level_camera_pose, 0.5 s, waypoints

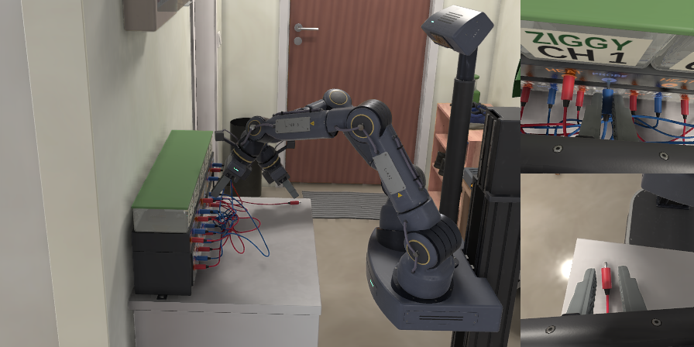R 117 813 1973, 57 81 11, 19 0 -98, 25. L -114 714 1731, -57 82 1, 3 1 100, 11. Base. Camera 858, 1 36 93, 100 -1 0
R529703743557581511519500402025 L471678683443582501503501600011 B500500500

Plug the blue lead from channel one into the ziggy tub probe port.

L469678683443582501503500600000
